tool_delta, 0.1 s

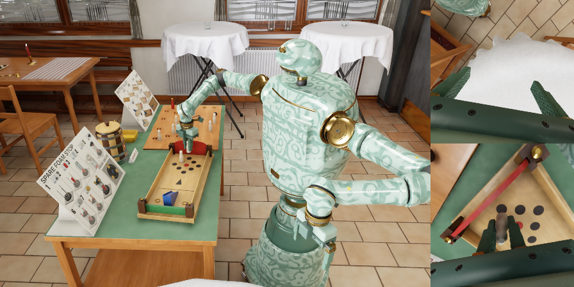R -153 849 1411, -1 100 0, 78 1 -63, 21. L 264 743 651, 0 100 0, 45 0 -89, 110. Base. Camera 942, -1 51 86, 100 2 0

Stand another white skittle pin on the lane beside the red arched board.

R501500523500499500480 L500500500 B500500500
